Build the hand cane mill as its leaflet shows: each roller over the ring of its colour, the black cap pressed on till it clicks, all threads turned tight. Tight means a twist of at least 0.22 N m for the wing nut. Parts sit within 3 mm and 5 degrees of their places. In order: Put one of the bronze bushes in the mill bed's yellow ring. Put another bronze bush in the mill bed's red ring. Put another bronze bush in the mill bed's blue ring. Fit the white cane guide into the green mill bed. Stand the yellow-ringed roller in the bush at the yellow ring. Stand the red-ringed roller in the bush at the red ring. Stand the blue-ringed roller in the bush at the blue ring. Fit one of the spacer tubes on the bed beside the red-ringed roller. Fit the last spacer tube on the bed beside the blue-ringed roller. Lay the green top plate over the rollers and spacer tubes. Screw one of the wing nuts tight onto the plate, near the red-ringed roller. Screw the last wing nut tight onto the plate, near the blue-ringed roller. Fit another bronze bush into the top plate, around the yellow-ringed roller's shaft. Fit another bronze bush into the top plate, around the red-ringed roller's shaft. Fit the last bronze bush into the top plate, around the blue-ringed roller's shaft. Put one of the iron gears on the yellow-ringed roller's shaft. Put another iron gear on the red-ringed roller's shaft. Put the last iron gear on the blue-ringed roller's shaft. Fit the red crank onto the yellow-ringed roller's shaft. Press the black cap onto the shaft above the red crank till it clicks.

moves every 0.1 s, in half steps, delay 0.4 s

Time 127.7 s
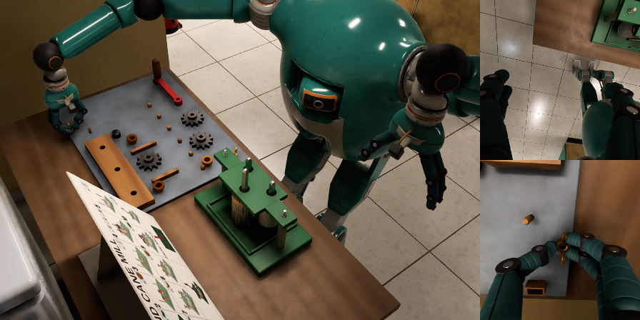C547 R382726493500600501425501434008t500489644i512514645m488513646e438654540 L575656389500600500429500570126t500575645i512426647m488426647e646620392

R584440437500462500500t500509496i500495498
R597454426500458500500m500489496
R599462424500458500500t500511496i500494498e500478484
R601470420500458500500t500512495i500493498m500487495
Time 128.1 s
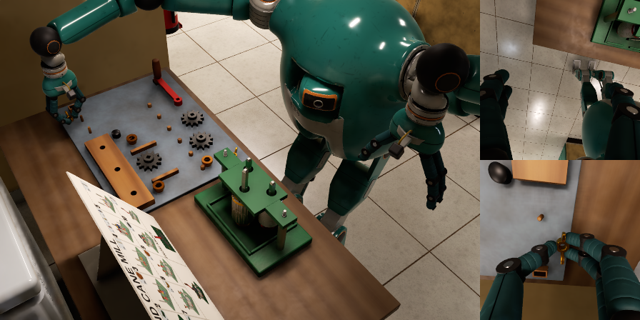C547 R387711490500600500432500426008t500488645i512514645m488513646e438645544 L575656389500600500429500570126t500575645i512426647m488426647e646619392

R600472418500460498500t500510495i500494498m500488495
R600474418500460498500t500508496i500496498m500490496
R598474418500458500500
R598476418500458500500t500508497e505490427
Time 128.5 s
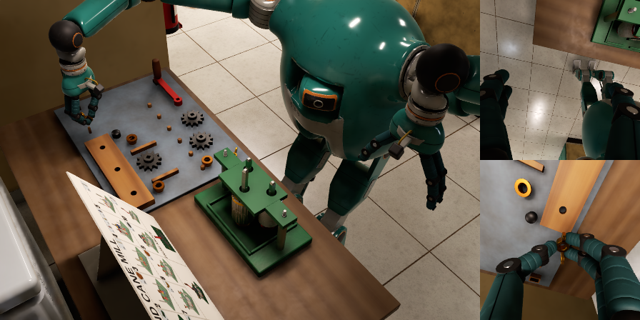C547 R408701473499600500459500409008t500488645i512514645m488513647e438640541 L575656389500600500429500570126t500575645i512426647m488426647e646619392

R600474416500460498500i500496499
R600474418500460498500
R601476420500458498500
R600476418500458500500
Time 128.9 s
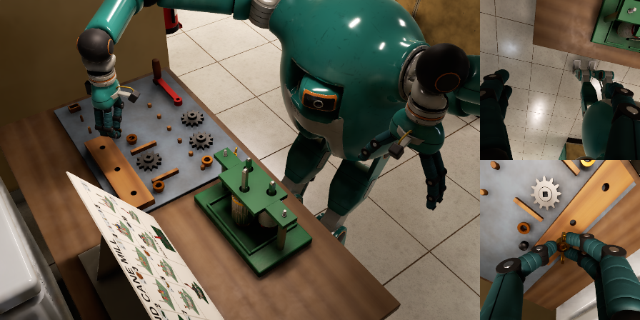C547 R430695455499600500489500401008t500488645i512514645m488513647e439639527 L575656389500600500429500570126t500575645i512426647m488426647e646619392

R603478420500460500500e535486408
R605478421500460500500e543484409
R605480423500458498500e549490411
R605482425498458498500e557490410
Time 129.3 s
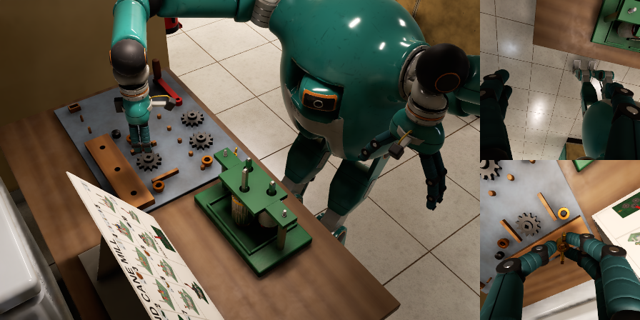C547 R449690439500600500517500401008t500488645i512514645m488513647e441638513 L575656389500600500429500570126t500575645i512426647m488426647e646619392

R610486429498460500500
R612486433498460500500
R614494437500460500500
R617500442500458500500
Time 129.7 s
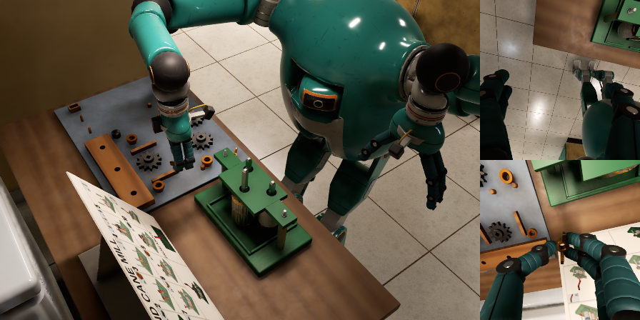C547 R472685422500600500546501411008t500488645i512514645m488513647e451636493 L575656389500600500429500570126t500575645i512426647m488426647e646619392

R617506448498460500500e586496437
R605512462498466498500e576498450
R590514473500470498500i500495498m500489496
R566514481500478500500m500490496
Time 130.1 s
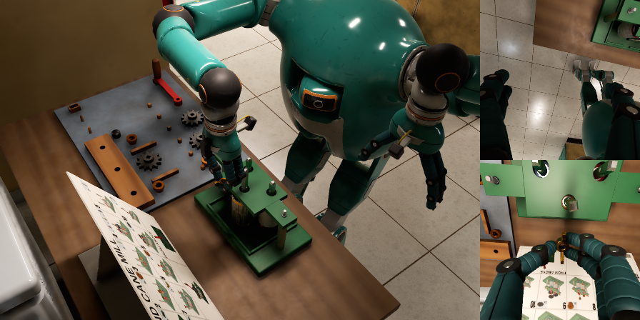C547 R500683405500600501574501433008t500488645i512514645m488513647e472635470 L575656389500600500429500570126t500575645i512426647m488426647e646619392

R547514489498484500500
R524508496i500496499
R506502499
R500500500
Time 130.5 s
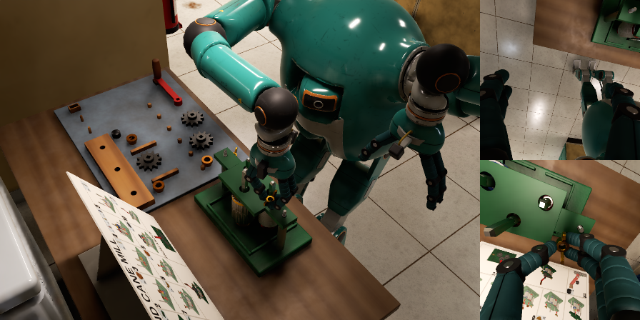C547 R522686397500600501589500454008t500488645i512514645m488512646e487635461 L575656389500600500429500570126t500575645i512426647m488426647e646620392

hold
hold
R496500500498500496500
R494502503495500492500
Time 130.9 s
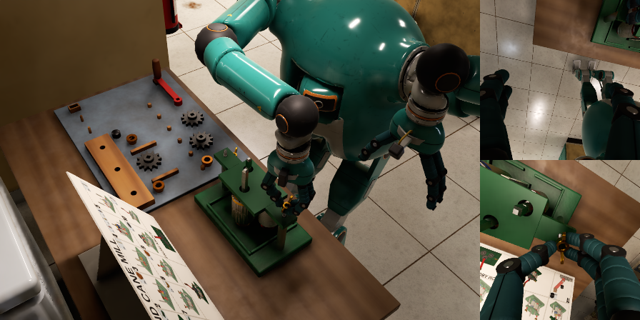C547 R526687396500600500591500458008t500488645i512514646m488512646e489636460 L575656389500600500429500570126t500575645i512426647m488426647e646620392

R494506503
R498508500
R502508498
R502510500
